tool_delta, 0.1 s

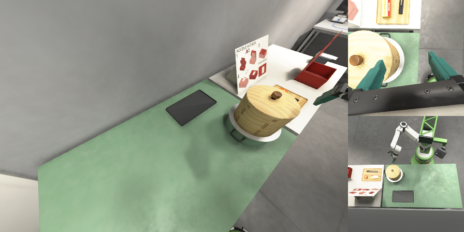R 509 264 235, 32 87 37, 76 0 -65, 94. Base. Head -24 52. Camera 576, 0 79 61, 100 0 0

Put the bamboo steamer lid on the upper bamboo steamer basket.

done
